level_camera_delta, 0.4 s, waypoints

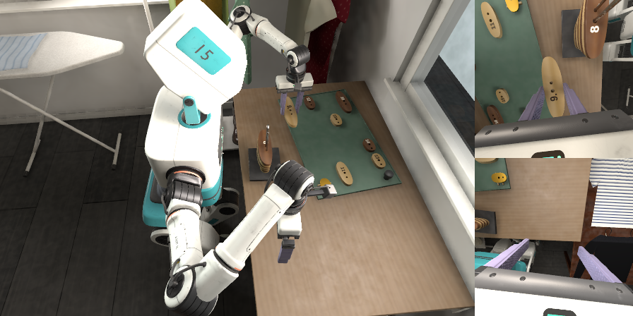R 100 774 327, 0 100 0, -2 0 -100, 128. L 194 908 905, 0 100 1, -99 0 -11, 47. Base. Camera 1866, -1 80 59, 100 2 0

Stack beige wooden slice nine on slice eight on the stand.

R500500500500500500500 L449409376499509500487 B500500500
